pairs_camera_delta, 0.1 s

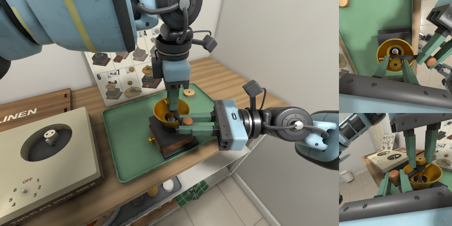R 35 26 323, -99 3 15, 8 -73 68, 22. L 7 -34 365, 0 70 72, 15 71 -69, 35. Base. Head -2 46. Camera 418, 0 -69 -72

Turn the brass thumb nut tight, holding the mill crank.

R: position x=+0 y=+0 z=+0 grip=-22 | L: position x=+0 y=+0 z=+0 rotation rx=+0.0 ry=-18.1 rz=-18.8 | base forward=+0 left=+0 turn_left=+0.0 | head pan=+0.0 tilt=-0.1
